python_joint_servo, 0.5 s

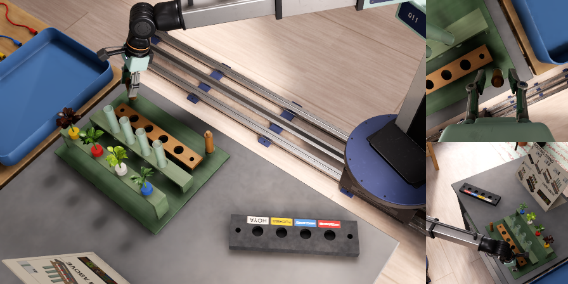R joints 26 85 183 215 8 -66 158, 897 -391 78, 36 -4 -93, -12 -99 0, 46. Torso joints 690. Base. Camera 1137 563 1164, -26 -50 -83, -85 53 -5
arm.servo_j([0.462, 1.489, 0.183, 0.215, 0.132, -1.143, 2.763])
arm.gripper.move(0.046)
torso.move(0.690)
base.move(0.000, 0.000, 0.000)

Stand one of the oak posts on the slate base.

arm.servo_j([0.462, 1.485, 0.183, 0.215, 0.132, -1.139, 2.763])
arm.gripper.move(0.006)
